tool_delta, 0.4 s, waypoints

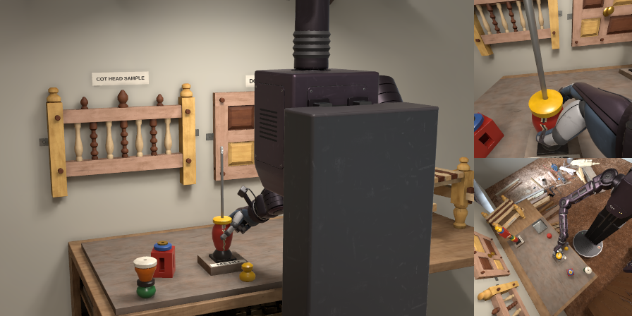R -37 514 1624, -71 70 -2, -4 0 100, 52, tips 13 7 105, 20 73 106, 5 72 105, -8 33 51, -18 33 46. Base. Camera 631, 0 19 98, 100 0 0

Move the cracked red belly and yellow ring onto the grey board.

R523501477500500500485t501509500i500496500m500494499r500500499l500501498
